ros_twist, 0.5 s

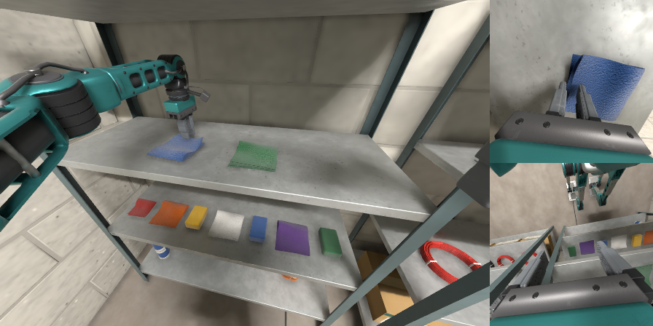R 260 -200 1145, 0 0 -100, 0 100 0, 94. L 620 335 986, 4 -1 -100, -99 13 -4, 22. Camera 127 19 1233, 81 17 -57, 21 -98 0

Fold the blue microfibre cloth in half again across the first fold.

right_twist: {linear: {x: 0.000, y: 0.000, z: 0.000}, angular: {x: 0.00, y: 0.00, z: 0.00}}
right_gripper: {position: 0.094}
left_twist: {linear: {x: 0.021, y: -0.004, z: 0.075}, angular: {x: -0.02, y: -0.16, z: -0.10}}
left_gripper: {position: 0.022}
